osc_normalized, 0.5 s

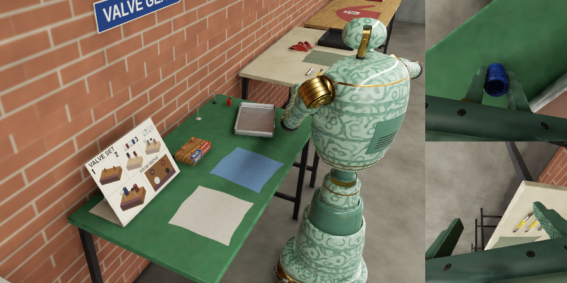R 487 -597 181, 40 -28 -87, 57 82 0, 110. L 414 -51 49, 0 0 -100, 26 96 0, 29. Base. Camera -946 1328 1151, 72 -44 -54, -53 -85 0

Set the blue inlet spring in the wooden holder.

[0.000, 0.000, 0.000, 0.000, 0.000, 0.000, -1.00, 0.104, 0.465, 0.214, -0.181, -0.283, 0.062, 0.68, 0.000, 0.000, 0.000]
